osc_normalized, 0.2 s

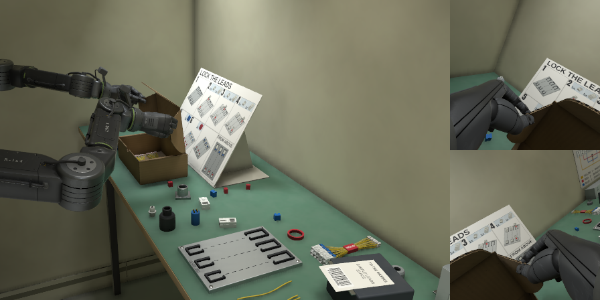R 669 -9 183, 69 61 -39, 66 -75 0, 0, tips 12 36 103, 14 46 105, 6 37 53, -8 35 48, -18 34 43. L 665 248 184, 71 -59 -39, -64 -77 0, 0, tips 13 -35 103, 14 -44 106, 6 -38 53, -8 -35 48, -18 -35 43. Base. Camera 236 -1198 593, 42 83 -36, 90 -44 3

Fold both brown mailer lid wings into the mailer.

[-0.004, 0.027, 0.004, 0.000, 0.000, 0.000, 1.00, -0.003, -0.029, 0.026, -0.009, 0.026, 0.030, 0.000, 0.007, -0.005, -0.006, 0.005, -0.004, -0.002, 0.006, -0.006, -0.003, -0.025, 0.003, 0.000, 0.000, 0.000, 0.99, 0.001, 0.033, 0.030, -0.002, -0.027, 0.029, 0.000, 0.000, 0.000, 0.000, 0.000, 0.000, 0.000, 0.000, 0.000, 0.000, 0.000, 0.000]
